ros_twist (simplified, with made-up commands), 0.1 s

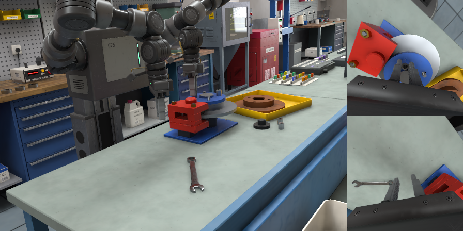R 460 -160 142, 0 0 -100, -79 61 0, 32. L 393 110 152, 0 0 -100, -38 93 0, 19. Base. Camera 1210 -950 459, -63 72 -29, 76 64 -7

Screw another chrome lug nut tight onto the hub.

right_twist: {linear: {x: 0.000, y: 0.000, z: 0.000}, angular: {x: 0.00, y: 0.00, z: 0.00}}
right_gripper: {position: 0.032}
left_twist: {linear: {x: 0.000, y: 0.000, z: 0.000}, angular: {x: 0.00, y: 0.00, z: 0.00}}
left_gripper: {position: 0.034}
cmd_vel: {linear: {x: 0.000, y: 0.000}, angular: {z: 0.00}}
